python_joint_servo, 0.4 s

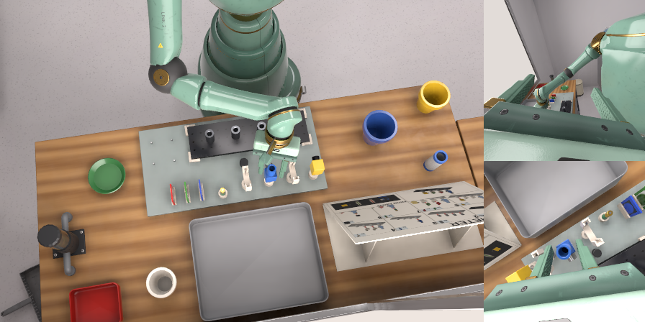R joints 47 32 -53 88 63 -112 -60, 541 -271 134, 30 -28 -91, -69 -72 0, 44. L joints 51 41 -25 109 -69 86 -97, 381 103 523, -26 -96 -7, -87 26 -42, 110. Torso joints 412. Base. Camera 794 -536 1367, -25 17 -96, 54 84 1
right.servo_j([0.819, 0.552, -0.931, 1.528, 1.105, -1.952, -1.041])
right.gripper.move(0.044)
left.servo_j([0.898, 0.721, -0.440, 1.909, -1.206, 1.494, -1.697])
left.gripper.move(0.110)
torso.move(0.412)
base.move(0.000, 0.000, 0.000)

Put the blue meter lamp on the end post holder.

right.servo_j([0.819, 0.552, -0.931, 1.526, 1.103, -1.949, -1.042])
right.gripper.move(0.010)
